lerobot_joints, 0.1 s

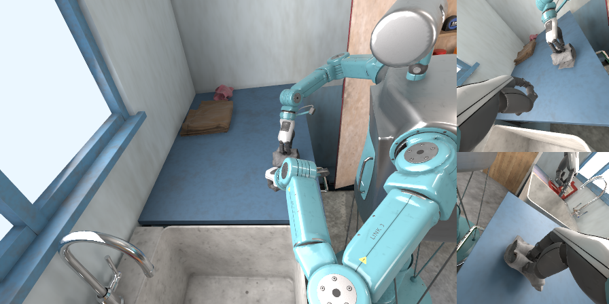R joints 66 59 -77 116 86 -54 -27, 401 -177 908, -1 -5 -100, 21 98 -5, 3, tips 15 33 125, 22 50 126, 4 51 125. L joints 65 60 -68 140 54 -63 35, 383 137 990, 5 -5 -100, -71 70 -7, 0, tips 33 -78 95, 29 -110 121, 5 -40 64. Torso joints 326. Base. Camera 248 707 1634, 34 -72 -61, -94 -30 -17
{"right_j1.pos": 66.5, "right_j2.pos": 59.3, "right_j3.pos": -77.0, "right_j4.pos": 116.0, "right_j5.pos": 85.6, "right_j6.pos": -53.9, "right_j7.pos": -27.3, "right_grip.pos": 3, "right_thumb_x.pos": 15.2, "right_thumb_y.pos": 32.6, "right_thumb_z.pos": 125.4, "right_index_x.pos": 21.7, "right_index_y.pos": 50.2, "right_index_z.pos": 125.6, "right_middle_x.pos": 3.8, "right_middle_y.pos": 51.0, "right_middle_z.pos": 125.0, "left_j1.pos": 65.5, "left_j2.pos": 60.4, "left_j3.pos": -67.8, "left_j4.pos": 139.7, "left_j5.pos": 54.0, "left_j6.pos": -63.2, "left_j7.pos": 35.1, "left_grip.pos": 0, "left_thumb_x.pos": 32.9, "left_thumb_y.pos": -78.0, "left_thumb_z.pos": 94.6, "left_index_x.pos": 28.9, "left_index_y.pos": -109.7, "left_index_z.pos": 121.1, "left_middle_x.pos": 5.3, "left_middle_y.pos": -40.2, "left_middle_z.pos": 63.9, "t1.pos": 326.5, "forward.pos": 0.0, "left.pos": 0.0, "turn_left.pos": 0.0}

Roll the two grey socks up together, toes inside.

{"right_j1.pos": 70.6, "right_j2.pos": 53.8, "right_j3.pos": -78.7, "right_j4.pos": 115.4, "right_j5.pos": 81.3, "right_j6.pos": -62.8, "right_j7.pos": -21.4, "right_grip.pos": 0, "right_thumb_x.pos": 20.6, "right_thumb_y.pos": 76.7, "right_thumb_z.pos": 102.9, "right_index_x.pos": 17.4, "right_index_y.pos": 22.9, "right_index_z.pos": 110.1, "right_middle_x.pos": 5.2, "right_middle_y.pos": 37.2, "right_middle_z.pos": 117.3, "left_j1.pos": 65.4, "left_j2.pos": 60.5, "left_j3.pos": -67.8, "left_j4.pos": 139.7, "left_j5.pos": 54.1, "left_j6.pos": -63.1, "left_j7.pos": 35.1, "left_grip.pos": 0, "left_thumb_x.pos": 33.2, "left_thumb_y.pos": -78.6, "left_thumb_z.pos": 94.8, "left_index_x.pos": 28.6, "left_index_y.pos": -109.4, "left_index_z.pos": 121.4, "left_middle_x.pos": 5.3, "left_middle_y.pos": -39.5, "left_middle_z.pos": 64.6, "t1.pos": 326.5, "forward.pos": 0.1, "left.pos": 0.0, "turn_left.pos": 0.0}
